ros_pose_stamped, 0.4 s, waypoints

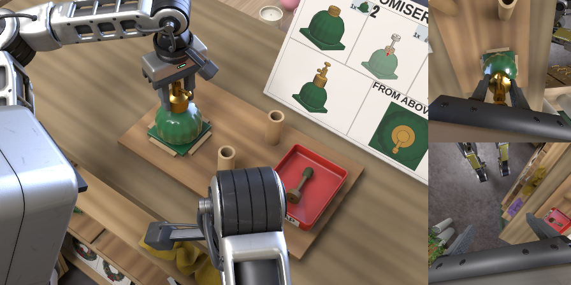R 341 19 261, 0 0 -100, 0 100 0, 110. L 317 475 120, 0 0 -100, -91 -41 0, 41. Camera 267 -225 883, 11 60 -79, 99 -16 1
right_pose: {position: {x: 0.3410, y: 0.0186, z: 0.2610}, orientation: {x: 0.000, y: -1.000, z: 0.000, w: 0.000}}
right_gripper: {position: 0.1100}
left_pose: {position: {x: 0.3169, y: 0.4746, z: 0.1195}, orientation: {x: -0.839, y: 0.545, z: -0.002, w: 0.001}}
left_gripper: {position: 0.0411}

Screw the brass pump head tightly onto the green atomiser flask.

right_pose: {position: {x: 0.3410, y: 0.0191, z: 0.2612}, orientation: {x: 0.000, y: -1.000, z: 0.000, w: 0.000}}
left_pose: {position: {x: 0.3165, y: 0.4754, z: 0.1193}, orientation: {x: -0.526, y: 0.850, z: 0.002, w: 0.001}}
left_gripper: {position: 0.0313}
